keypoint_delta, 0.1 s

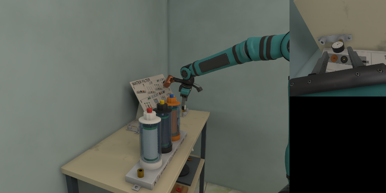R 252 321 1183, -4 92 38, -44 33 -84, 53. Camera 421, -1 23 97, 100 3 0

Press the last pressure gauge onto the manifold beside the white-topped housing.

R500501500
